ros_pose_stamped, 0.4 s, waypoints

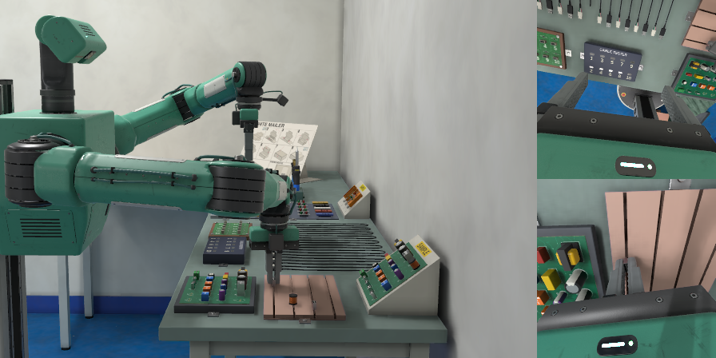R 541 2 30, 0 -1 -100, 99 13 0, 6. L 482 281 291, 0 0 -100, 0 -100 0, 110. Camera 487 -1586 503, 3 99 -15, 100 -2 1
right_pose: {position: {x: 0.5414, y: 0.0025, z: 0.0298}, orientation: {x: 0.661, y: 0.750, z: -0.004, w: 0.005}}
right_gripper: {position: 0.0057}
left_pose: {position: {x: 0.4818, y: 0.2814, z: 0.2914}, orientation: {x: 1.000, y: 0.000, z: -0.001, w: 0.000}}
left_gripper: {position: 0.1100}

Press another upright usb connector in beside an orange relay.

right_pose: {position: {x: 0.5319, y: -0.0022, z: 0.0659}, orientation: {x: 0.666, y: 0.746, z: -0.004, w: 0.005}}
right_gripper: {position: 0.0002}
left_pose: {position: {x: 0.4818, y: 0.2814, z: 0.2913}, orientation: {x: 1.000, y: 0.000, z: -0.001, w: 0.000}}
